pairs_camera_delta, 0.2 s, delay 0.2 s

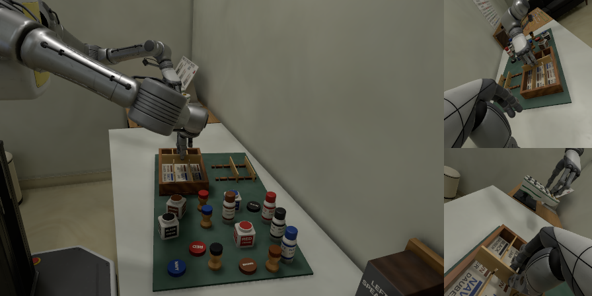R -154 29 1175, -12 88 47, -25 -48 84, 0, tips 17 42 134, 26 59 135, 7 57 135, -12 44 64. L -241 -219 1412, -8 90 43, -63 -37 68, 60, tips 12 -13 134, 26 -89 136, 7 -89 135, -11 -44 71. Base. Camera 636, 7 -90 -43

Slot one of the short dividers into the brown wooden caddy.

R: position x=+0 y=+10 z=+5 rotation rx=+0.3 ry=+0.4 rz=-0.9 grip=+1 thumb thumb_x=+2 thumb_y=+11 thumb_z=-4 index index_x=-1 index_y=-5 index_z=-2 middle middle_x=-1 middle_y=-6 middle_z=-3 ring ring_x=+0 ring_y=+1 ring_z=-1 | L: position x=+0 y=+0 z=+0 grip=+1 thumb thumb_x=+0 thumb_y=+0 thumb_z=+0 index index_x=+0 index_y=+0 index_z=+0 middle middle_x=+0 middle_y=+0 middle_z=+0 ring ring_x=+0 ring_y=+0 ring_z=+0 | base forward=+0 left=+0 turn_left=+0.0
